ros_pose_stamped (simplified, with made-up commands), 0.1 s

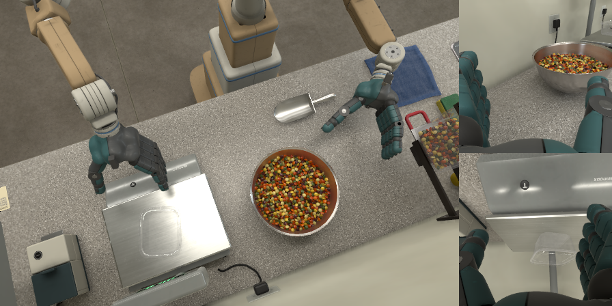R 505 -543 179, 51 -7 -85, 11 99 -2, 146, tips 0 -88 180, 43 84 184, 14 84 184, -14 84 184, -43 84 184. L 604 111 159, 73 -68 -7, -68 -73 -8, 156, tips 0 97 180, 43 -93 183, 14 -93 183, -14 -93 183, -43 -93 183. Camera 747 -353 1099, -23 9 -97, 34 94 1
right_pose: {position: {x: 0.5054, y: -0.5428, z: 0.1789}, orientation: {x: 0.048, y: 0.962, z: -0.024, w: 0.269}}
right_gripper: {position: 0.1463}
right_thumb: {thumb_x: 0.0000, thumb_y: -0.0878, thumb_z: 0.1799}
right_index: {index_x: 0.0427, index_y: 0.0844, index_z: 0.1836}
right_middle: {middle_x: 0.0142, middle_y: 0.0844, middle_z: 0.1836}
right_ring: {ring_x: -0.0142, ring_y: 0.0844, ring_z: 0.1836}
right_little: {little_x: -0.0427, little_y: 0.0844, little_z: 0.1836}
left_pose: {position: {x: 0.6036, y: 0.1106, z: 0.1589}, orientation: {x: 0.670, y: -0.295, z: 0.643, w: 0.224}}
left_gripper: {position: 0.1564}
left_thumb: {thumb_x: 0.0000, thumb_y: 0.0966, thumb_z: 0.1802}
left_index: {index_x: 0.0427, index_y: -0.0934, index_z: 0.1834}
left_middle: {middle_x: 0.0142, middle_y: -0.0934, middle_z: 0.1834}
left_ring: {ring_x: -0.0142, ring_y: -0.0934, ring_z: 0.1834}
left_little: {little_x: -0.0427, little_y: -0.0934, little_z: 0.1834}

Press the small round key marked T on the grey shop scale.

right_pose: {position: {x: 0.4674, y: -0.5611, z: 0.1596}, orientation: {x: 0.020, y: 0.964, z: -0.010, w: 0.266}}
right_gripper: {position: 0.1459}
right_thumb: {thumb_x: 0.0000, thumb_y: -0.0876, thumb_z: 0.1800}
right_index: {index_x: 0.0427, index_y: 0.0846, index_z: 0.1836}
right_middle: {middle_x: 0.0142, middle_y: 0.0846, middle_z: 0.1836}
right_ring: {ring_x: -0.0142, ring_y: 0.0846, ring_z: 0.1836}
right_little: {little_x: -0.0427, little_y: 0.0846, little_z: 0.1836}
left_pose: {position: {x: 0.6036, y: 0.1105, z: 0.1589}, orientation: {x: 0.670, y: -0.294, z: 0.644, w: 0.224}}
